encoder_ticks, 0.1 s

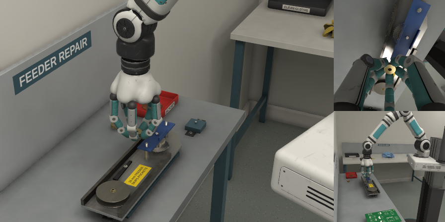R joints -18 33 109 0 38 -146, 546 156 114, 0 0 -100, -96 28 0, 20, tips 0 -17 146, 17 -6 146, 11 15 146, -10 15 146, -16 -5 147. Torso joints 816. Base. Camera -178 808 725, 60 -62 -50, -71 -70 2
1848,2422,3283,2050,2482,384,20,0,-17,146,17,-6,146,11,15,146,-10,15,146,-16,-5,147,816,0,0,2048

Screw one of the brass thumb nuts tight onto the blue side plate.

1861,2417,3316,2047,2456,235,5,0,-9,142,4,-1,139,4,5,140,-3,5,140,-3,-1,140,816,0,0,2048
